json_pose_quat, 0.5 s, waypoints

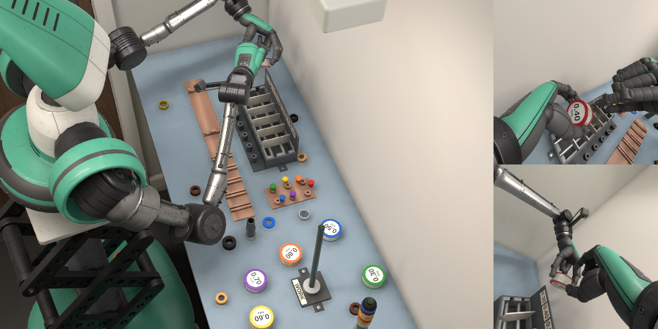R 576 108 244, 55 39 -74, 39 66 64, 21, tips 15 22 124, 15 72 126, 6 44 74, -10 40 66, -22 39 60. L 618 137 198, -37 -66 -65, -87 49 0, 52, tips 15 -11 124, 24 -78 125, 6 -78 125, -10 -42 56, -22 -42 51. Base. Camera -47 -1054 1540, 27 53 -80, 89 -46 0
{"right": {"position": [0.576, 0.108, 0.244], "rotation": [0.213, 0.291, 0.886, 0.291], "gripper": 0.021, "thumb": [0.015, 0.022, 0.124], "index": [0.015, 0.072, 0.126], "middle": [0.006, 0.044, 0.074], "ring": [-0.010, 0.040, 0.066], "little": [-0.022, 0.039, 0.060]}, "left": {"position": [0.618, 0.137, 0.198], "rotation": [0.359, 0.458, -0.785, 0.212], "gripper": 0.052, "thumb": [0.015, -0.011, 0.124], "index": [0.024, -0.078, 0.125], "middle": [0.006, -0.078, 0.125], "ring": [-0.010, -0.042, 0.056], "little": [-0.022, -0.042, 0.051]}, "base": [0.000, 0.000, 0.000]}

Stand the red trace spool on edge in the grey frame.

{"right": {"position": [0.581, 0.109, 0.238], "rotation": [0.214, 0.291, 0.886, 0.292], "little": [-0.021, 0.039, 0.059]}, "left": {"position": [0.615, 0.141, 0.195], "rotation": [0.360, 0.456, -0.786, 0.212], "gripper": 0.037, "thumb": [0.016, -0.026, 0.123], "index": [0.023, -0.069, 0.124], "middle": [0.006, -0.070, 0.124], "little": [-0.021, -0.041, 0.051]}, "base": [0.000, 0.001, 0.000]}
